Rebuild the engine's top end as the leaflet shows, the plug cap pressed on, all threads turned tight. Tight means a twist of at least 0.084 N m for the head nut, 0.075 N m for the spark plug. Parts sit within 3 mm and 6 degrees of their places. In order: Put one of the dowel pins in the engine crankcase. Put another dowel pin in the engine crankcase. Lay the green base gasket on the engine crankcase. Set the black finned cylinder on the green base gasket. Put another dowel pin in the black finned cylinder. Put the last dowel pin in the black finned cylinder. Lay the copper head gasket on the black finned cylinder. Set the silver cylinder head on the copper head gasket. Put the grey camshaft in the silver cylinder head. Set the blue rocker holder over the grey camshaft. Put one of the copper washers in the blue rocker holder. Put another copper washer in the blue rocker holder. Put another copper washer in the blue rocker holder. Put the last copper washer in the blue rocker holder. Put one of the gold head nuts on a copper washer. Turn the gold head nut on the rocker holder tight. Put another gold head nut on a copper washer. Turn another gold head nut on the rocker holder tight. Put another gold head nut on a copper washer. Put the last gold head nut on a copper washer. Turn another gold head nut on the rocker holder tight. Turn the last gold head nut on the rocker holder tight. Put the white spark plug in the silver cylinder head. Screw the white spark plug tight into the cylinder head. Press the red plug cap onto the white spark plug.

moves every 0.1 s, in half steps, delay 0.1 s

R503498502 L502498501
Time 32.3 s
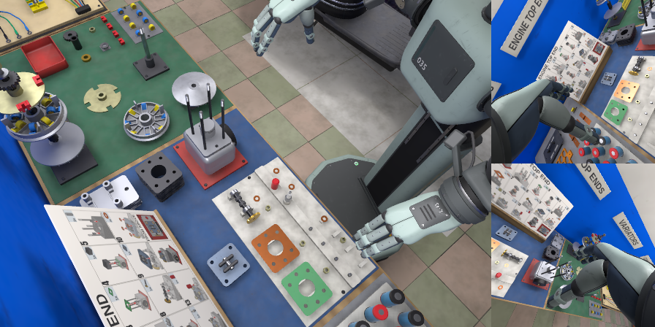C561 R521613374499600499405499469081t513490603i518589604m503590605r489590602e582569440 L561635295501600501595499531081t513510603i518411604m503411605r489410602e615568357

B502497504
B509489513
R500500504 B518479527
B526469539
L489500509 B533461549
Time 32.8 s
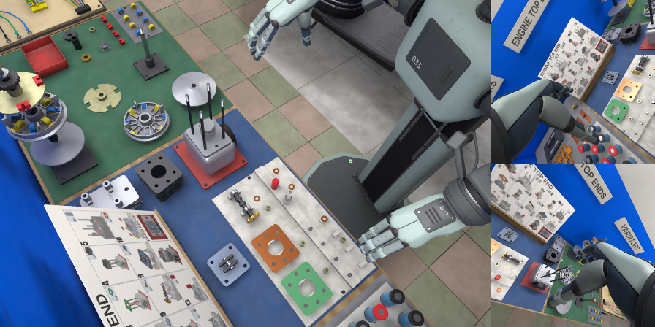C561 R518612371499600500407499464081t513490603i518589604m503590605r489590602e575569440 L562635294500600501593499536081t513510603i518411604m503411605r489410602e612568358

B538456555
B541454559
B541454560
B539456558
B535461552
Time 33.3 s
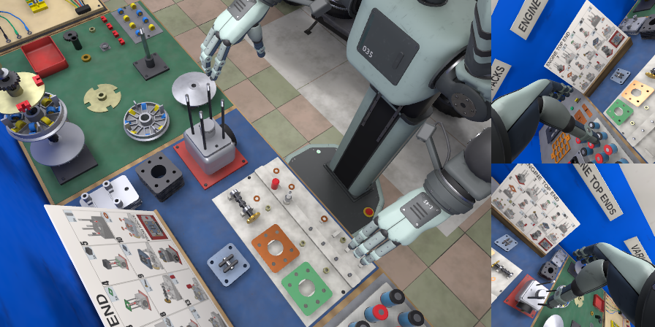C561 R498613360500600499417500445081t513490603i518589604m503590605r489590602e543569439 L558635294501600501583499555081t513510603i518411604m503411605r489410602e595568367

B528467542
B520476531
B512486518
hold
hold
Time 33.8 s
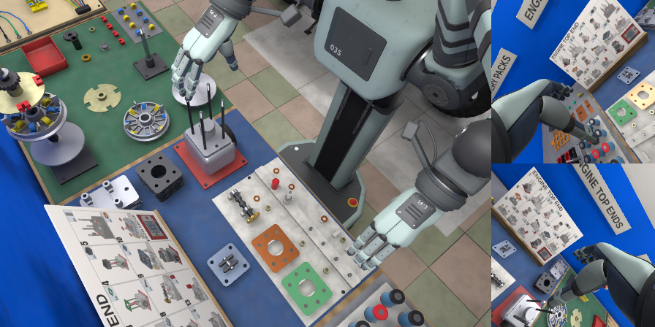C561 R489613352500600499424500435081t513490603i518589604m503590605r489590602e521568435 L556635293501600501576499565081t513510603i518411604m503411605r489410602e584567371

hold
hold
hold
hold
hold
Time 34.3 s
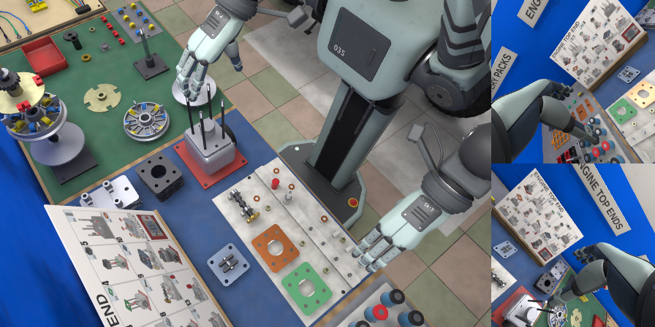C561 R491613351500600499424499435081t513490603i518589604m503590605r489590602e521569435 L557635293500600501576499565081t513510603i518411604m503411605r489410602e584568370

hold
hold
R502500503 L502500503
R500512503e499514496 L500512503e498514497
R498528501e499530496 L498528501e498530497
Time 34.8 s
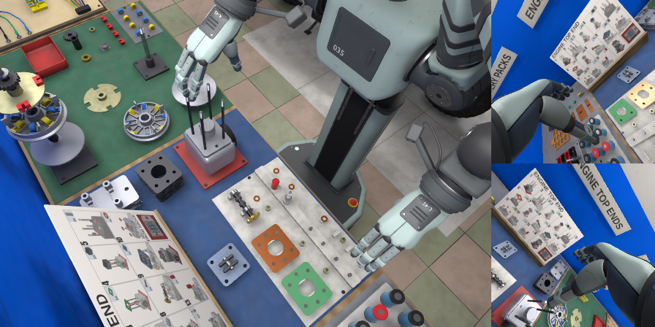C561 R491613351500600499424499435081t513490603i518589604m503590605r489590602e521569435 L557636293500600501576499565081t513510603i518411604m503411605r489410602e584568370

R500542503e498542497 L500540503e498540497
R501550502e494544499 L501548502e496544495
R502548503e496544498 L502548503e496544495
R502544503e498544497 L502544503e498542497
R501538504e499542498 L502538503e499542498
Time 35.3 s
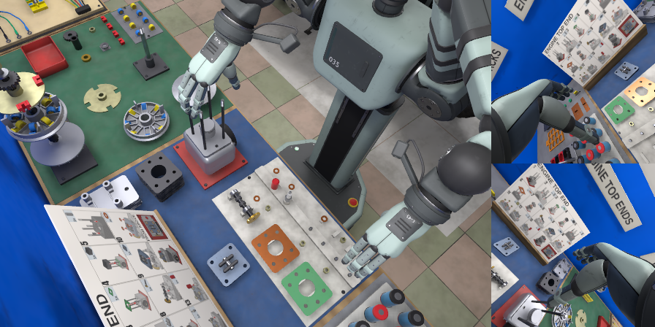C561 R490625351500600499424499435081t513490603i518589604m503590605r489590602e520578435 L557648293500600501576499565081t513510603i518411604m503411605r489410602e583577370

R501538504e500542497 L501538502e499542498
R501540504e500542497 L500540503e499542498
R501540502e499544496 L500540503e499542498
R501536502e502542496 L501534502e502542499
R502524503e506538495 L501522502e503538500
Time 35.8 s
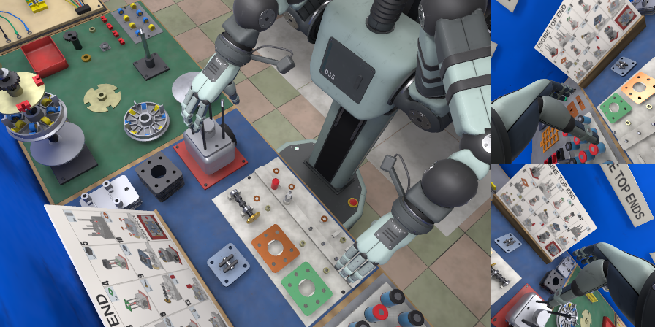C561 R490636351500600499424499435081t513490603i518589604m503590605r489590602e520590435 L557659293500600501576499565081t513510603i518411604m503411605r489410602e583589370

L502508503
hold
hold
R500502503 L500502503
hold
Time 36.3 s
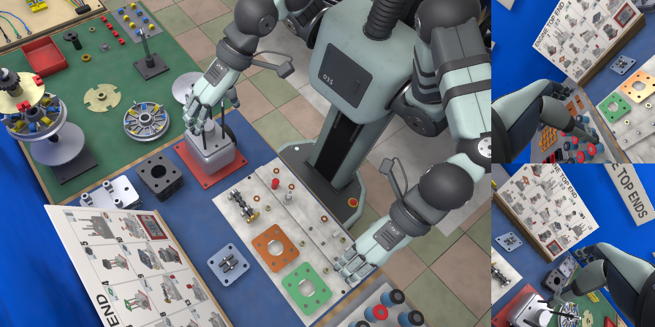C561 R491638351500600499424499435081t513490603i518589604m503590605r489590602e521594435 L557661293500600501576499565081t513510603i518411604m503411605r489410602e584593370

hold
Li499500500m500507500r500502500
Li497500500m500525495r500521501
Li496500500m501545478r501546487
Li496500500m502543461r502550465
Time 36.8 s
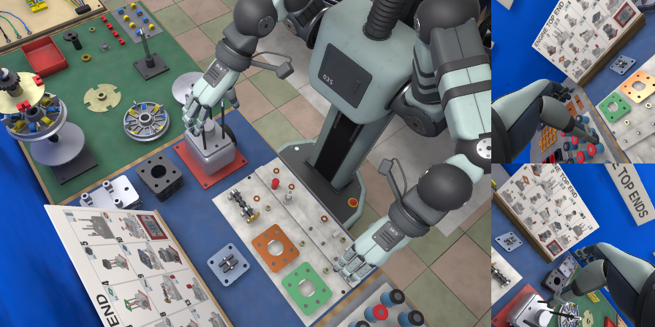C561 R490638351500600499424499435081t513490603i518589604m503590605r489590602e521594435 L557661293500600501576499565078t513510603i516411604m504428603r489423603e583593370

Li498500500m500526464r502533455
Lm501508479
Lm501502494
Lm501500498r500500495
hold
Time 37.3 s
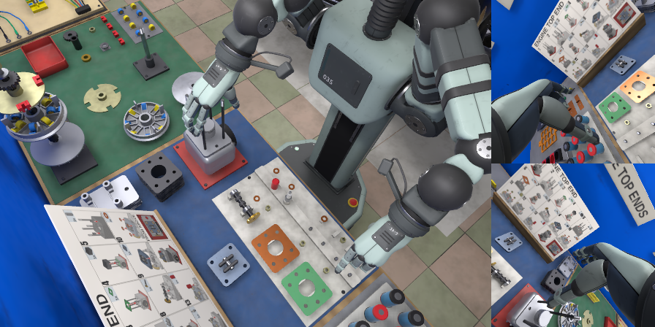C561 R490638351500600499424499435081t513490603i518589604m503590605r489590602e521594435 L557661293500600501576499565061t513511603i513411604m505463564r492466557e583593370

Ri499500500m500493500r500498500
Ri497500500m500474495r500479500
Ri496500500m501455478r501454487
Ri496500500m502457461r502450465
Rm501475464r502467455
Rr501490469
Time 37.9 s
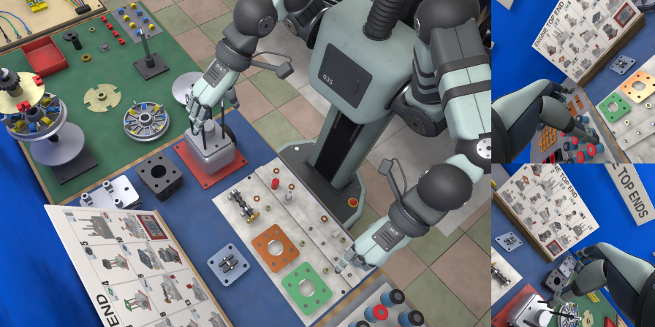C561 R490638351500600499424499435065t513490603i514589604m504545584r490545589e521594435 L557661293500600501576499565061t513511603i513411604m506463563r492466555e583593370

Rm501498492r501499486
Rr500500495
R506504501t500502501i500498501 L502502503501500502500t500498501i499502501
R518520494498498497500t500505501i500495501 L506522505505500504500t500495501i499505501
R535542487492496493500t500508501i500491499 L512546506510502507500t500492501i500508500
